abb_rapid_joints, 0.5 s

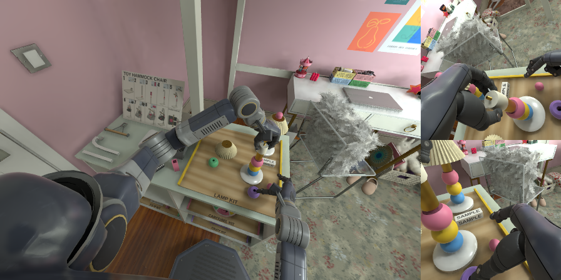R joints 31 -27 -34 117 -16 -37 55, 432 -122 89, 50 45 -74, 73 -67 9, 96, tips 15 -12 123, 24 104 125, 6 106 125, -10 40 66, -22 39 60. L joints 11 63 -57 86 56 -81 1, 499 -47 233, 0 0 -100, -54 84 0, 27, tips 16 -26 124, 24 -69 126, 6 -67 125, -10 -40 59, -21 -40 54. Torso joints 577. Base. Camera 94 37 677, 63 20 -75, 31 -95 1
T_ROB_R: MoveAbsJ [31.2,-26.5,-33.5,116.9,-16.0,-36.9,54.8], vmax, fine, tool0;
T_ROB_R: g_MoveTo 96.0;
T_ROB_R: Set_thumb [14.7,-12.3,123.0];
T_ROB_R: Set_index [23.7,103.7,125.0];
T_ROB_R: Set_middle [6.1,106.3,125.4];
T_ROB_R: Set_ring [-9.8,40.1,65.7];
T_ROB_R: Set_little [-21.6,38.9,59.8];
T_ROB_L: MoveAbsJ [11.1,63.1,-56.8,85.6,56.2,-80.7,1.2], vmax, fine, tool0;
T_ROB_L: g_MoveTo 27.3;
T_ROB_L: Set_thumb [15.8,-25.5,123.9];
T_ROB_L: Set_index [23.8,-69.1,125.6];
T_ROB_L: Set_middle [6.3,-66.7,125.1];
T_ROB_L: Set_ring [-9.9,-40.2,59.2];
T_ROB_L: Set_little [-21.3,-39.9,53.5];
Set_torso [576.7];
Set_base [0.0,0.0,0.0];

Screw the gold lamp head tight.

T_ROB_R: MoveAbsJ [31.2,-26.6,-33.5,117.0,-16.1,-36.8,54.8], vmax, fine, tool0;
T_ROB_R: g_MoveTo 95.9;
T_ROB_R: Set_thumb [14.8,-12.3,123.0];
T_ROB_R: Set_index [24.1,105.3,124.9];
T_ROB_R: Set_middle [6.2,106.5,125.4];
T_ROB_R: Set_ring [-10.3,40.4,65.6];
T_ROB_R: Set_little [-21.7,39.0,59.5];
T_ROB_L: MoveAbsJ [0.0,73.5,-51.5,50.4,88.6,-97.9,-72.5], vmax, fine, tool0;
T_ROB_L: g_MoveTo 12.4;
T_ROB_L: Set_thumb [15.2,-33.8,122.2];
T_ROB_L: Set_index [23.0,-63.7,124.4];
T_ROB_L: Set_middle [6.3,-62.5,123.6];
T_ROB_L: Set_ring [-9.9,-41.1,56.8];
T_ROB_L: Set_little [-21.2,-40.9,52.1];
Set_base [-0.2,0.2,0.0];
